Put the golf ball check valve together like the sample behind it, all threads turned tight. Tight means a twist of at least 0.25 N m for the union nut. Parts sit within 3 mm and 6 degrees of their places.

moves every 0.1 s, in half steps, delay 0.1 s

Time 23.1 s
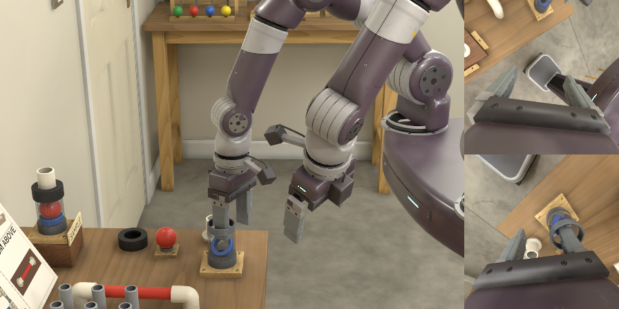C523 R497684582499600499444499417065e532566594 L529646524494590543572474565094e576542512

R509508509
hold
R511510511
hold
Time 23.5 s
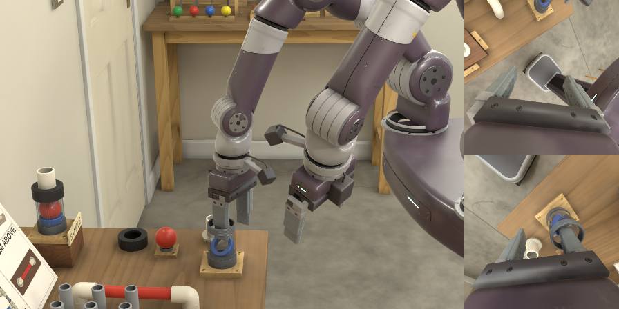C523 R497684582499600499444499417066e532566594 L529646524494590543572474565094e576542512

R511512513
hold
R513512515
R513514515
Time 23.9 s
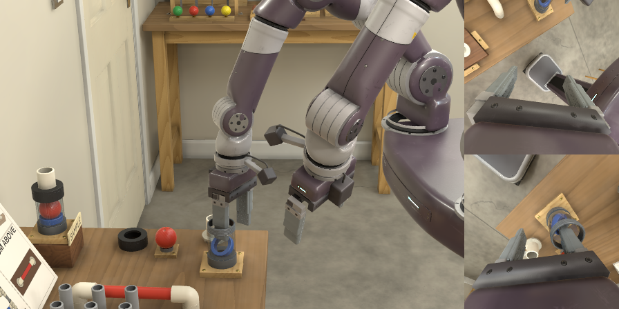C523 R497684582499600498444498417066e532566594 L529646523494590543572474565094e576542512

R513516515
R513518515
R500498504500500500500
hold
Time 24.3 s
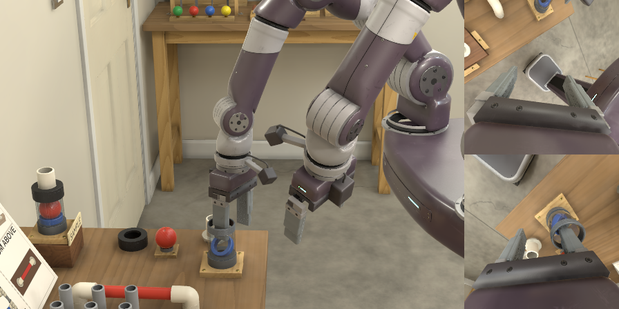C523 R497684582498600498444497417067e532566595 L529646523494590543572474565094e576542512

hold
hold
hold
hold
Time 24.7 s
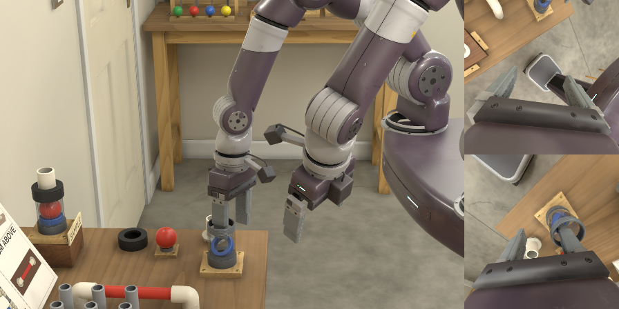C523 R497684583498600497444496418065e533566595 L529646524494590543572474565094e576542512

R502500498506494496500
R500500494508488495500
R499504490506490496500
R497506488
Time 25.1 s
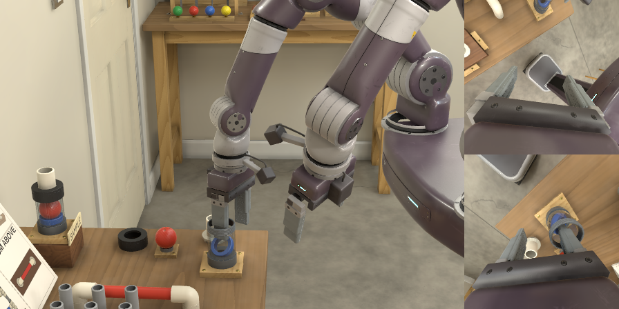C523 R496684582500600500447500415064e532567593 L529646524494590543572474565094e576542512

R497504492
R500502498
hold
hold
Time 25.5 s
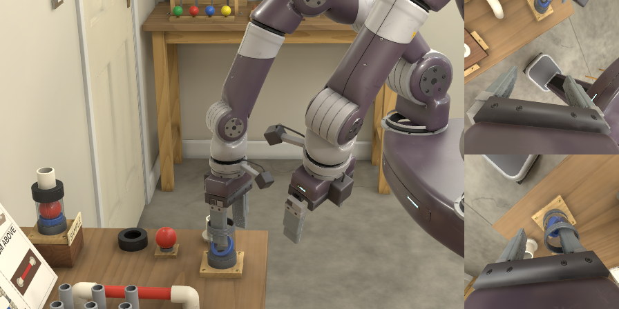C523 R496685580501600501448501414064e531568592 L529646524494590543572474565094e576542512

hold
R500500500
R498500500498500502500
R498502502
R500504502
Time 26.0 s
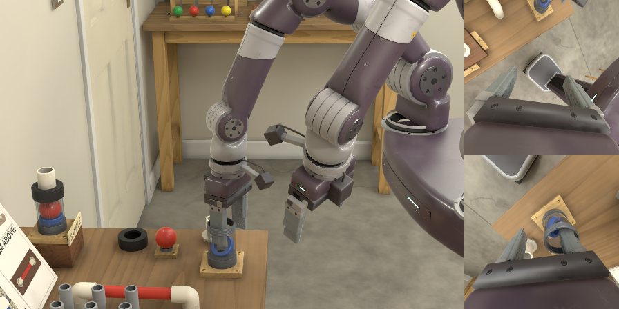C523 R495685580500600500448500414064e531568592 L529646524494590543572474565094e576542512

R500506500
R502506500
R502504500
R502506502
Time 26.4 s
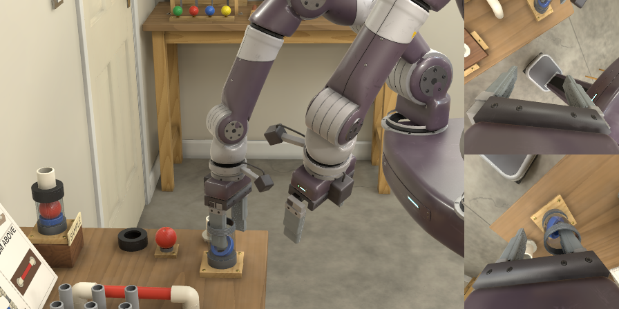C523 R495687580500600500448500414064e530569592 L529646524494590543572474565094e576542512

hold
R502500504
R504498504
R504498506
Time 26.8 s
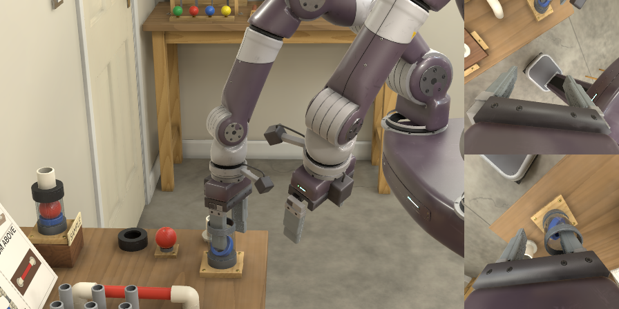C523 R495687581500600500448500414064e530570592 L529646524494590543572474565094e576542512

R502496504
R502494504
R502492504
R504492506
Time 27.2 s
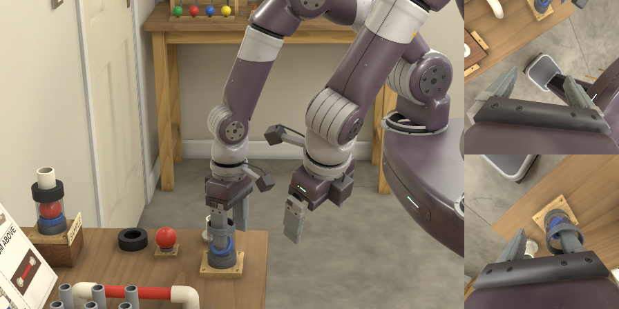C523 R496687581500600500448500414065e530569592 L529646524494590543572474565094e576542512

R504494506
R504494506
hold
hold
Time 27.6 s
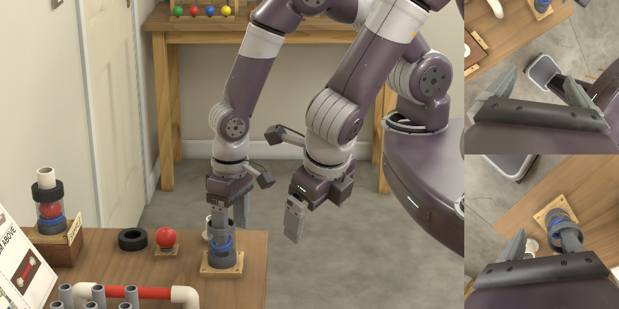C523 R496685582500600500449500414065e531568593 L529646524494590543572474565094e576542512

hold
R502498504
R504498504
R504498506
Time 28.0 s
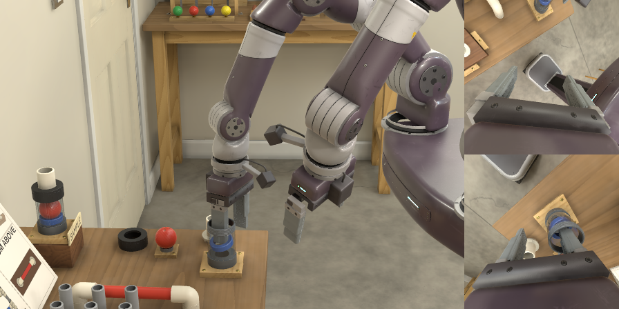C523 R496685582500600500449500414065e531568593 L529646524494590543572474565094e576542512

R504498506
hold
R502498504
R502502502
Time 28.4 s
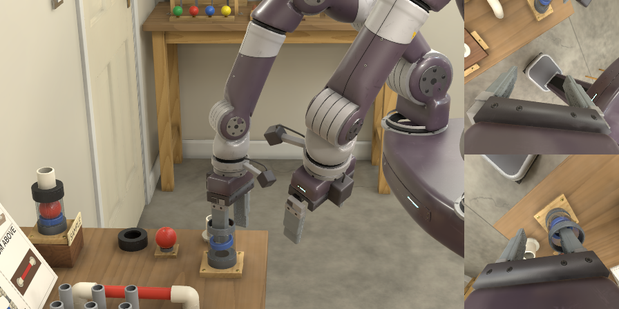C523 R496685582500600500449500414065e531568593 L529646524494590543572474565094e576542512

R502506502
R502508502
R500508502
R500506502
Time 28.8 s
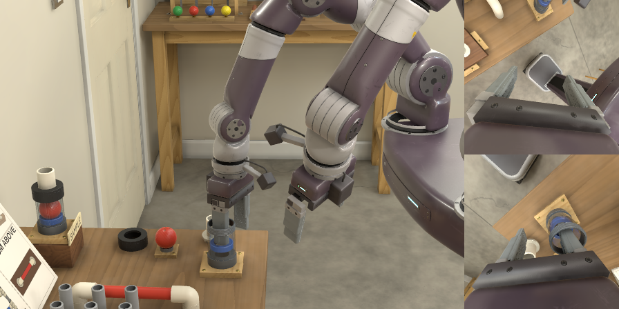C523 R496686582500600500448500414064e531568593 L529646524494590543572474565094e576542512

hold
hold
hold
R502500500
R502502500
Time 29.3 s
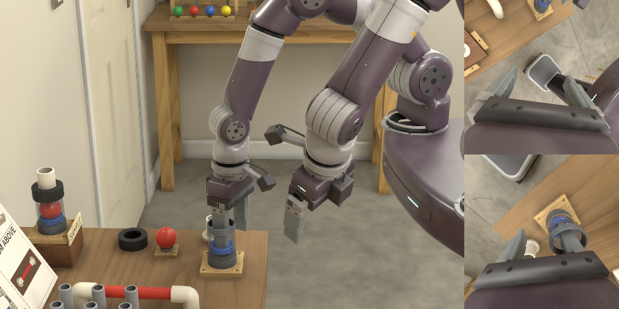C523 R496687582500600500449500414064e530569593 L529646524494590543572474565094e576542512

R502504500
R502504500
hold
hold
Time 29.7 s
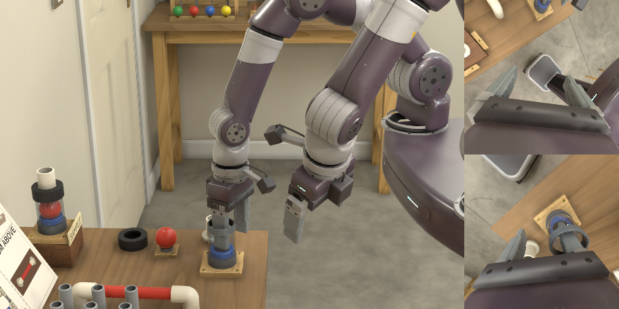C523 R496688582500600500448500414064e530570592 L529646524494590543572474565094e576542512

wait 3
R502472500
R502446500
R502426502
R502422502
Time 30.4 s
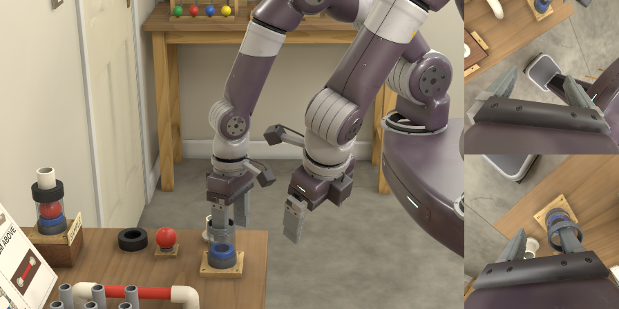C523 R496683581500600500448500414064e533566593 L529646524494590543572474565094e576542512

R496428502494510498500
R488442505486524495500
R477462508475538494500
R467478511469548492500
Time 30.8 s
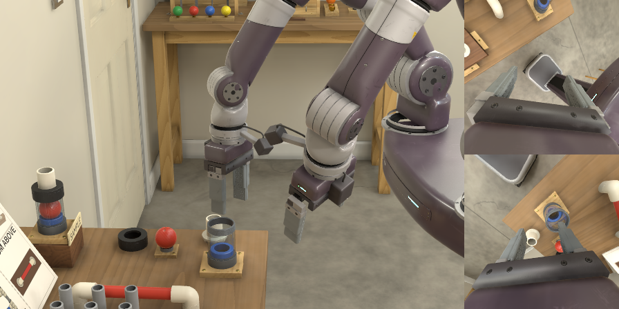C523 R495668582501600495442496419064e539558597 L529646524494590543572474565094e575542512

R461490515465552493500
R459494517465552493500
R459498517465552493500
R459498517465552491500
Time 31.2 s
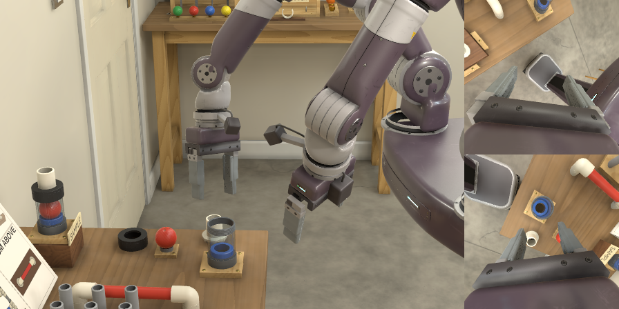C523 R487666585500596472416484447064e535559606 L529646524494590543572474565094e576542512

R457498518465554493500
R457502520467554493500
R458506522467554493500
R459508519465552493500
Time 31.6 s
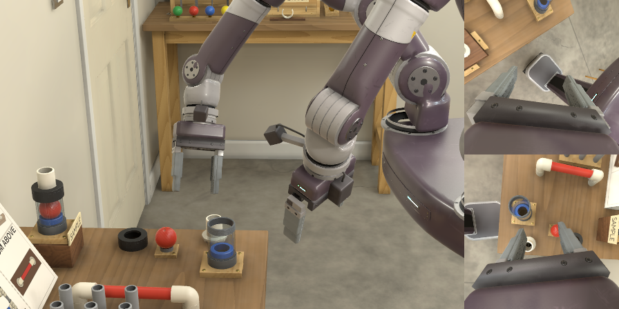C523 R478666588490587451402482488064e531564615 L529646524494590543572474565094e576542512

R461516515465552493500
R463524509467552493500
R468528503469552494500
R476530496471548494500
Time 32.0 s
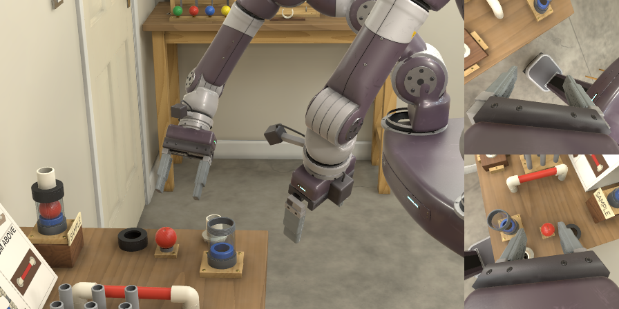C523 R469669592473574438405490529064e526571622 L529646524494590543572474565094e576542512

R483530493478534496500
R489526493488520497500
R498518494494510498500
hold
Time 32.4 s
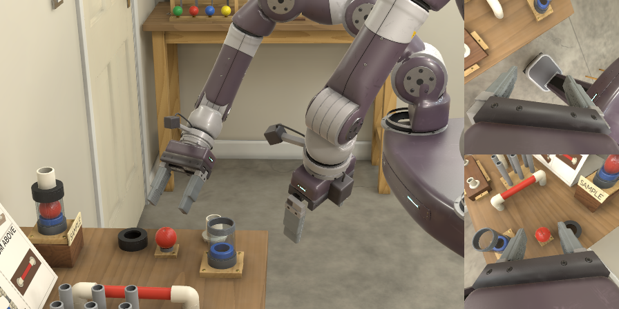C523 R464676591459565436415500553064e524578623 L529646524494590543572474565094e576542512

hold
hold
hold
R502498498
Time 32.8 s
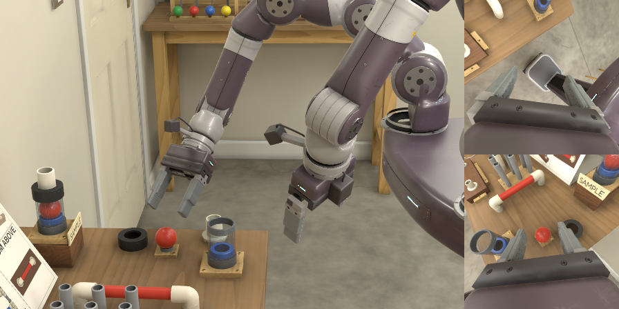C523 R464677591458564436416500554064e523579623 L529646524494590543572474565094e576542512

hold
R502498498
hold
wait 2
R499522488500500500496
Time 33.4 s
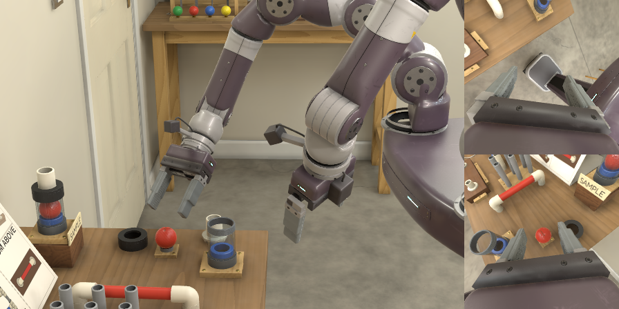C523 R464677591458564436416500554064e523579623 L529646524494590543572474565094e576542512

R494546478
R494554478
R495548486
R497534492
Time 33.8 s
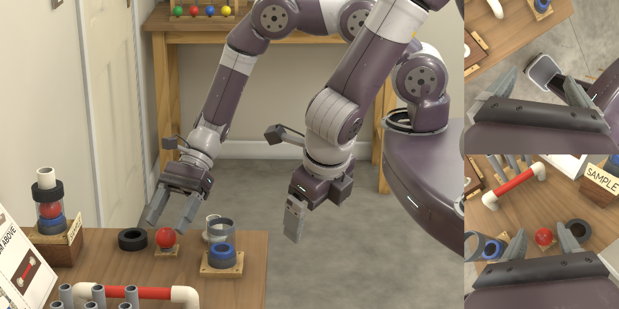C523 R463686587459564435416500554060e520586621 L529646524494590543572474565094e576542512

R502522496
R502510498
hold
hold
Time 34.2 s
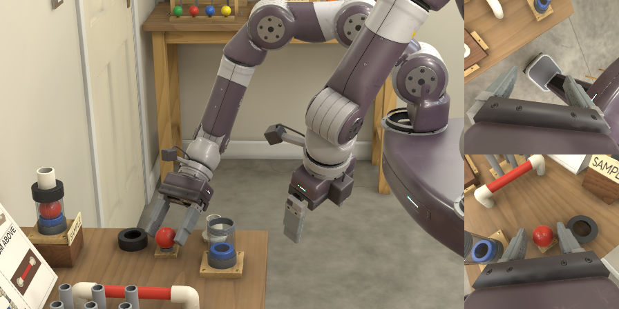C523 R463690586459564436416500554060e518591620 L529646524494590543572474565094e576542512

R502496500500500502460
R502496500500500502460
R502498500500500500460
R502498500500500500490
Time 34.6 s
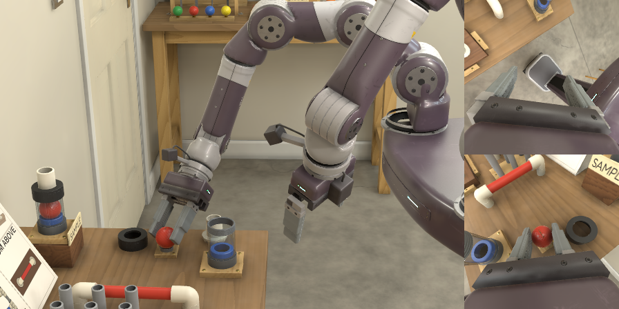C523 R463690586458564436416500554041e519590620 L529646524494590543572474565094e576542512

R502494500500500500490
R506472503500500500490
R511444507
R523420508500502500500
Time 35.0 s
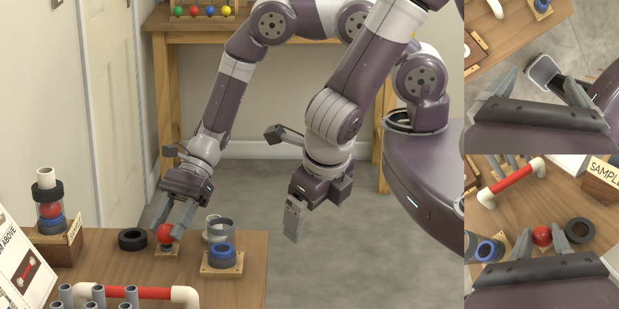C523 R463686587458564436416500554041e519589620 L529646524494590543572474565094e576542512

R537412509498502500500
R557418511498504502500
R573432512498504502500
R587452509496504500500
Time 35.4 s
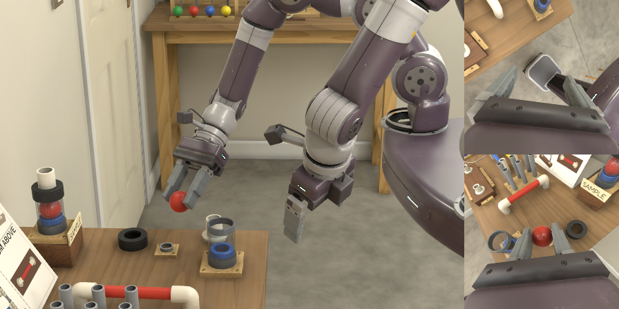C523 R472670589455563437418499557041e528573621 L529646524494590543572474565094e576542512

R595466508496502500500
R597476510496502500500
R597482506496504500500e545470510
R588494493498504500500e532484501
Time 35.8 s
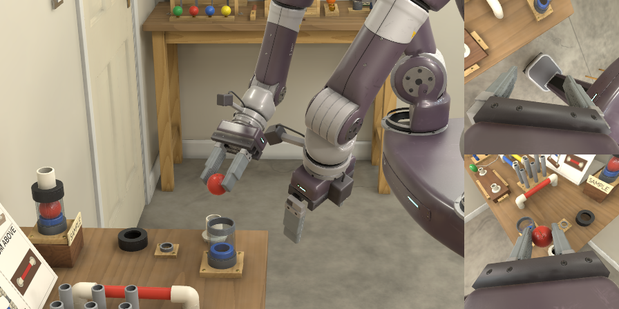C523 R491663591453561437420499560041e540563623 L529646524494590543572474565094e575542512

R571506480498502500500e518498495
R536516475498502500500e497512488
R506518475
R495512484
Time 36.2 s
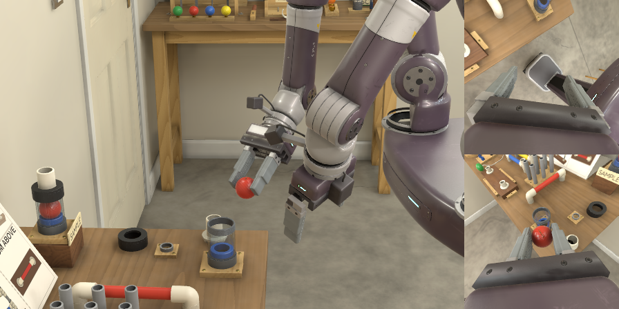C523 R502665587451560437421500562041e544561622 L529646524494590543572474565094e575542512

hold
hold
hold
hold
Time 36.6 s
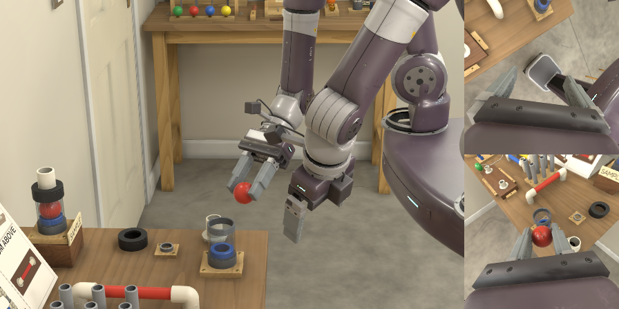C523 R501666586451560437421500561041e543563620 L529646524494590543572474565094e575542512

R486496481
R471496460
R462498449
R462502449
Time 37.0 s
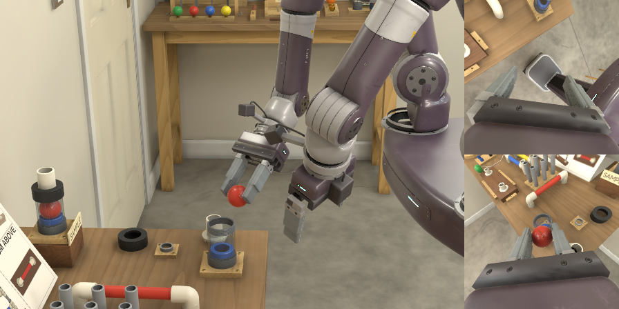C523 R497666581451561437421500561041e542563617 L529646524494590543572474565094e575542512

R468506456
R477510468
R487514483
R493518493
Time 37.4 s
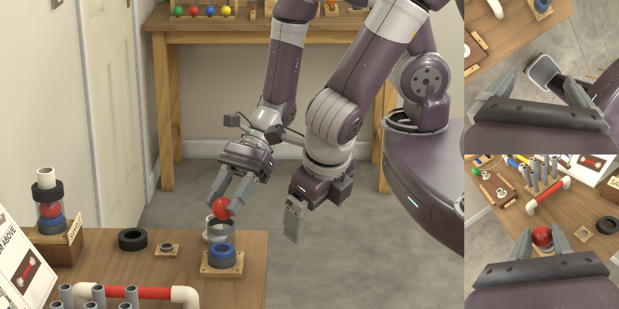C523 R491668572451561437421500561041e538565610 L529646524494590543572474565094e575542512

R498516498
R502514500500500502518
hold
R502502500500500500500
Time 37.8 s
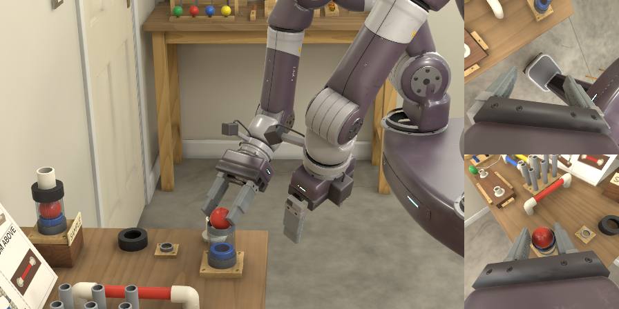C523 R490671572451560437421499561059e536569609 L529646524494590543572474565094e575542512

hold
R502496504
R511484517
R521470534500502500497
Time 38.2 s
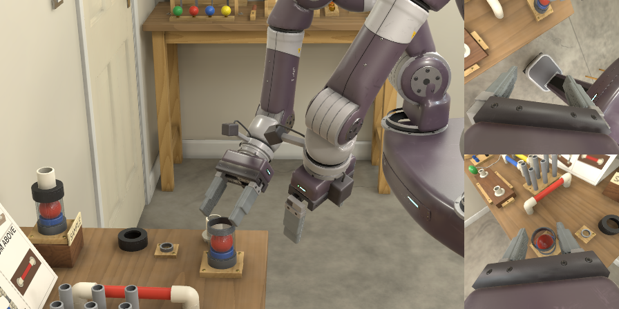C523 R490671572451560437421500561059e536569609 L529646524494590543572474565094e575542512

R521466558500508500500
R519474581502514498500
R508492594504520498500
R498512596504522496500
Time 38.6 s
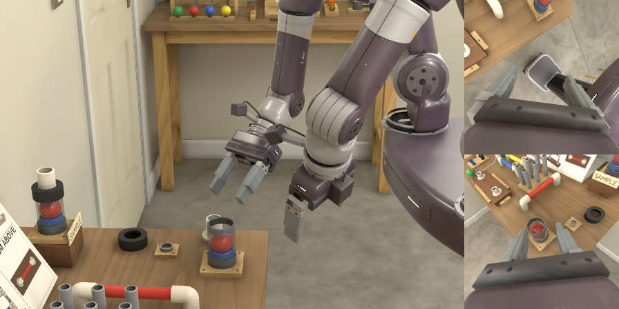C523 R494665586447561441426500567056e541563617 L529646524494590543572474565094e575542512

R487534583504524496500
R481548564504522498500
R483546536502516498500
R487536513502512498500
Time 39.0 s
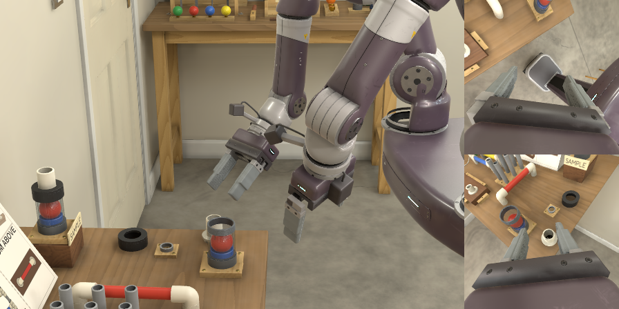C523 R491673601440563451437500577056e540567626 L529646524494590543572474565094e575542512

R494520502
hold
hold
hold
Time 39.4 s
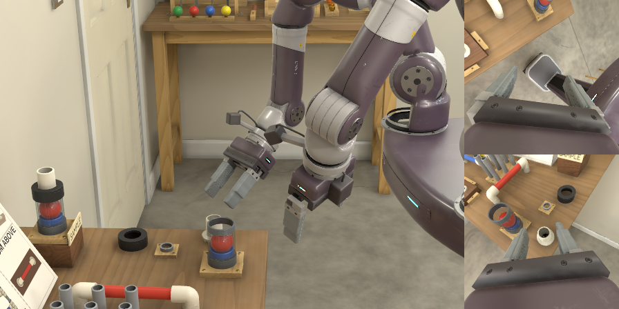C523 R490677602439564454440500580056e537571626 L529646524494590543572474565094e575542512

R491522493500500500496
R481544488
R483552487
R489544491
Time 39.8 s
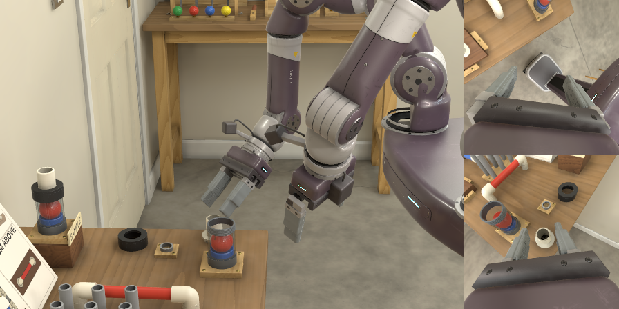C523 R487683600439564454440500580052e534575625 L529646524494590543572474565094e575542512

R496530494
R500518496
R502510498
hold
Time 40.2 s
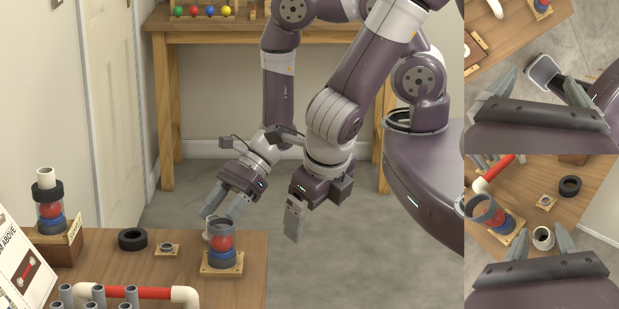C523 R486689599439564454440500580052e530582624 L529646524494590543572474565094e576542512

hold
R502498500500502500460
R502498500500500500460
R502498500500500500460
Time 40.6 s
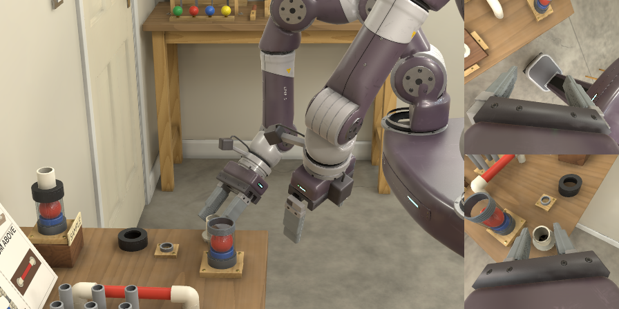C523 R486689599439564454440500580033e530583624 L529646524494590543572474565094e575542512

R502498502500500502490
R502494500500500502490
R506472502500500500490
R514446501
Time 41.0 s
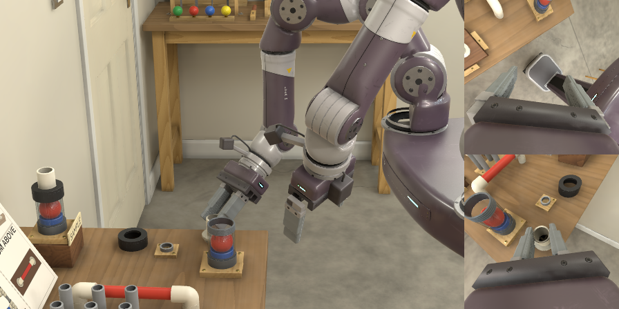C523 R486688599438564454440500580032e530583624 L529646524494590543572474565094e575542512

R528424498500492500500
R540412493500484500500
R551414486500478500500
R558422477500476500500
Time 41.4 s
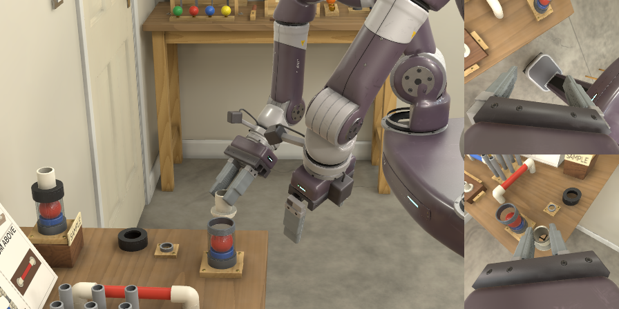C523 R492673599442564450435499576032e538569624 L529646524494590543572474565094e575542512

R559438465500476500500
R553458456500478500500
R531484457498482500500
R507502467498488500500
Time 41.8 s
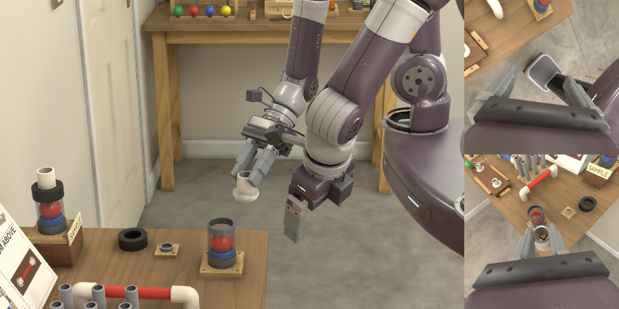C523 R503662591450565442424499565032e549557622 L529646524494590543572474565094e575542512

R499506482
R500502494500498500500
hold
hold
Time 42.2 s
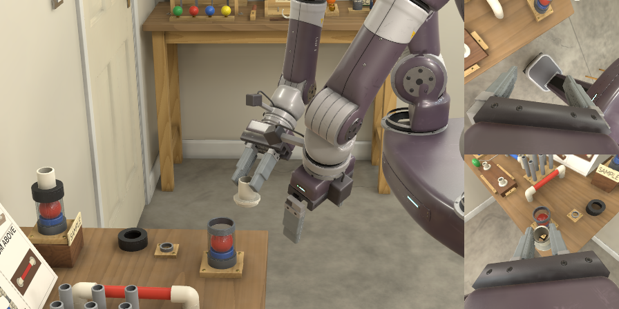C523 R503663588452564440421500562032e547558620 L529646524494590543572474565094e575542512

R489496483
R473494462
R459494445
R453496438
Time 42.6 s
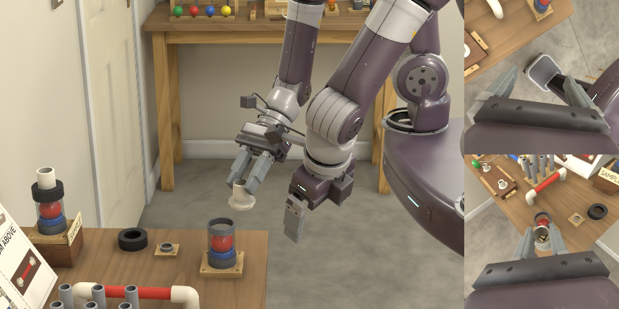C523 R499662583453564440421500562032e546558617 L529646524494590543572474565094e575542512

R457500445
R469502458
R482506475
R491510489
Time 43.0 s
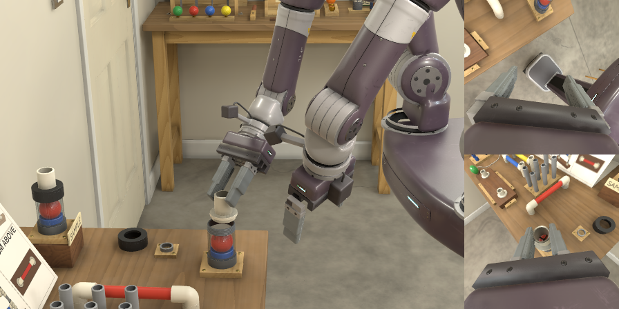C523 R490663572453564440421500562032e543560610 L529646524494590543572474565094e575542512

R500512498
R502508500
R502508500
R500510500
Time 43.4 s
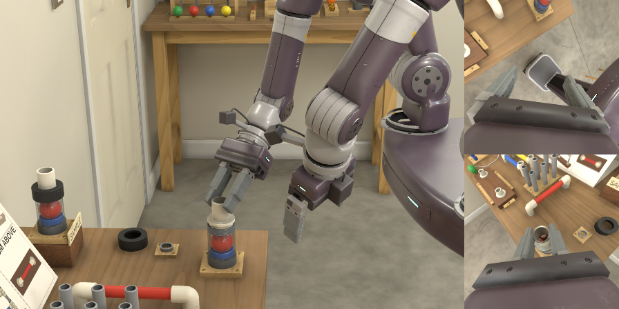C523 R490666572452564440421499562032e541563608 L529646524494590543572474565094e575542512

R500512500
R500510500
hold
hold
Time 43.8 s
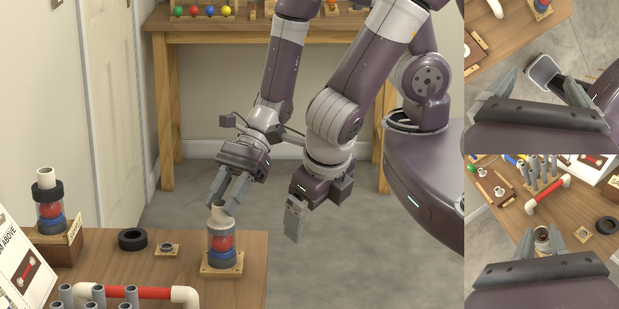C523 R490667572452564439421500562032e540564609 L529646524494590543572474565094e575542512

hold
hold
hold
R500498500500500500500
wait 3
R502498500500500500518
